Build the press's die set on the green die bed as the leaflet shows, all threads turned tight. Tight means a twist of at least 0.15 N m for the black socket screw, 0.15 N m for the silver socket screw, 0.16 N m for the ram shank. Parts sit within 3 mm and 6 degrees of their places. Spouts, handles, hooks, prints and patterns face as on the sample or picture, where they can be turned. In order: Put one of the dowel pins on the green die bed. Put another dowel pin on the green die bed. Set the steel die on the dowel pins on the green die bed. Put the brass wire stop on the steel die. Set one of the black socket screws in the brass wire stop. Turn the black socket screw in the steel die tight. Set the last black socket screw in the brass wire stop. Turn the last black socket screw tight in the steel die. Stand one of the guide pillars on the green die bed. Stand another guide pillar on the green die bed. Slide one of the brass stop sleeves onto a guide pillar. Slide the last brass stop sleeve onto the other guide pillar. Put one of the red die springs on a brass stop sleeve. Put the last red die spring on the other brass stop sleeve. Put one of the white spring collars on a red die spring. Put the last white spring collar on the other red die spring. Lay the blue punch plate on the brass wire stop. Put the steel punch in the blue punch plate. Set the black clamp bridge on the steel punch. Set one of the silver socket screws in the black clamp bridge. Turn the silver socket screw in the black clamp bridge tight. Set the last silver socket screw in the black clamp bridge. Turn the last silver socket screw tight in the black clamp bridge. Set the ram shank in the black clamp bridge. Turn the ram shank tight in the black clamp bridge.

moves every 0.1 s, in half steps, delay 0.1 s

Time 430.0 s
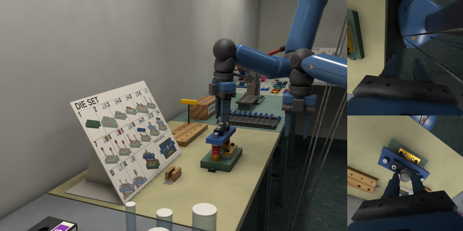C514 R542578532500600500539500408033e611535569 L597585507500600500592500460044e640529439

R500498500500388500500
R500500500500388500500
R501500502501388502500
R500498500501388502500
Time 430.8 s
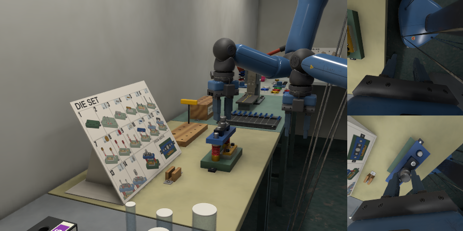C514 R542578532500600500585500553033e611535569 L597585507500600500592500460044e640529439

R500500500500398500467
R500500500500450500500
R500498500500508500500
R502498499500560500500
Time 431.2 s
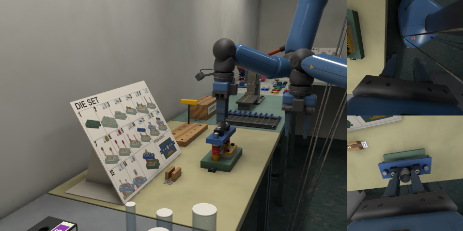C514 R542578532500600500535500594028e611535569 L597585507500600500592500460044e639529439

R502500499500598500500
R500500500500610500500
R500500500500610500500
R500500500500612500500
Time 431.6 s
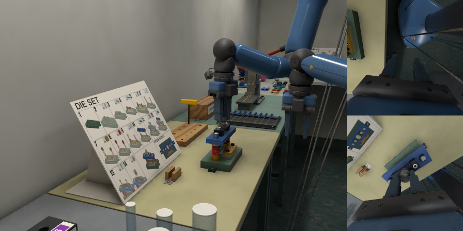C514 R542578532500600500584500555027e611535569 L597585507500600500592500460044e639529439

R499500498500612500500
R499500498500612500500
R499500498500612500500
R499500498500612500500
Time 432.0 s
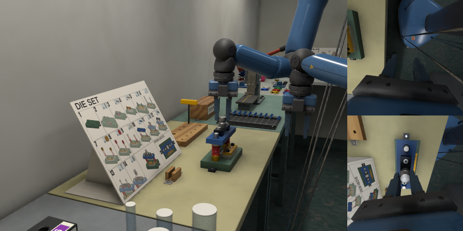C514 R542578532500600500596500472027e611535569 L597585507500600500592500460044e640529439

R499500498500612500500
R499500498500612500500
R497500499500612500500
R497500499500612500500
